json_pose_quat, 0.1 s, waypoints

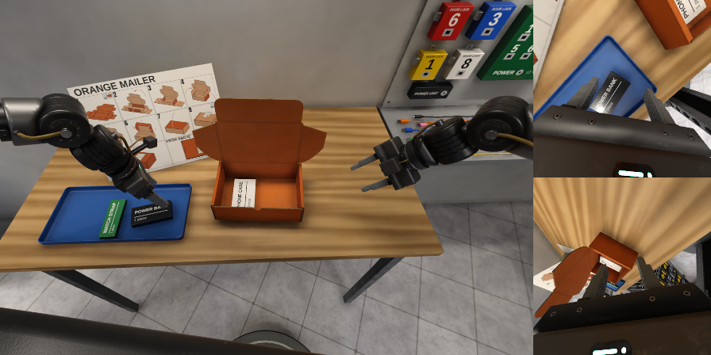R 554 -186 167, 10 59 -80, -71 -52 -47, 51. L 480 356 109, 14 -22 -97, -74 -67 4, 80. Base. Head 7 53. Camera 124 9 695, 60 7 -79, 12 -99 0
{"right": {"position": [0.554, -0.186, 0.167], "rotation": [0.306, -0.868, 0.383, 0.075], "gripper": 0.051}, "left": {"position": [0.480, 0.356, 0.109], "rotation": [0.071, 0.907, -0.400, 0.110], "gripper": 0.080}, "base": [0.000, 0.000, 0.000], "head": [0.122, 0.918]}

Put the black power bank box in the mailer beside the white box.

{"right": {"rotation": [0.300, -0.871, 0.381, 0.073]}, "left": {"position": [0.473, 0.377, 0.106], "rotation": [0.069, 0.874, -0.469, 0.103]}, "head": [0.114, 0.912]}
